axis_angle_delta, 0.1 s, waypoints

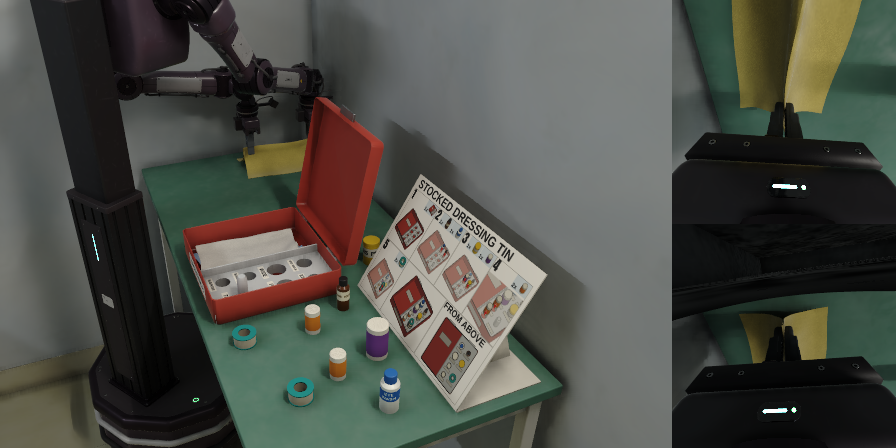R 595 -121 62, -1 0 -100, -55 -84 0, 3. L 426 -8 62, 0 0 -100, -56 -83 0, 3. Base. Camera -915 -1291 868, 70 50 -51, 58 -82 0

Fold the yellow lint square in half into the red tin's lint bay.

right position: 0.1 0.0 0.9; rotation: -0.29 -0.24 -0.93 0.7; gripper: 0.4
left position: 0.1 0.0 1.0; rotation: -0.89 0.21 -0.40 0.6; gripper: 0.6
base: 0.0 0.0 0.0
